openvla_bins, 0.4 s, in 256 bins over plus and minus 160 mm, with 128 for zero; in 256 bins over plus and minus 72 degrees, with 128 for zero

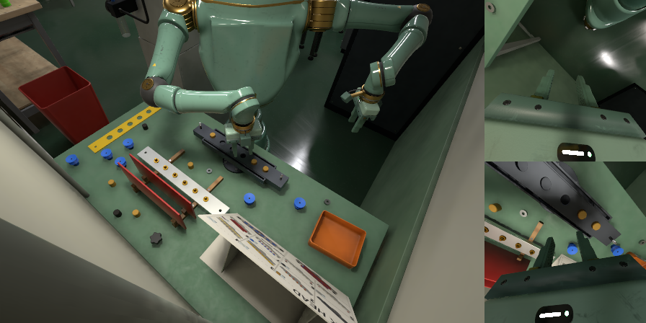R 2 -34 827, 0 61 79, 98 -16 12, 43. L 408 -137 880, -2 59 81, 5 -81 59, 42. Base. Camera 1657, 2 -58 -81

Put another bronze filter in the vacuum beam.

61 147 102 125 121 113 99 128 128 128 128 128 128 98 128 128 128
